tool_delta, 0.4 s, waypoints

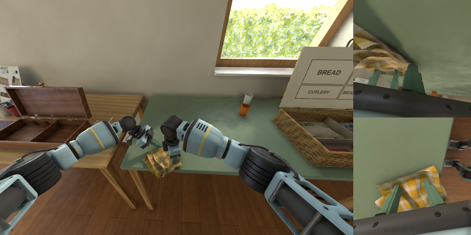R -18 527 338, 0 100 -1, 24 -1 -97, 50. L -95 524 404, 68 74 -3, 4 0 100, 0. Base. Head 3 39. Camera 541, 0 63 78, 100 0 0

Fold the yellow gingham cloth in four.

R491496501500500493500 L501500501500500500500 B500500500
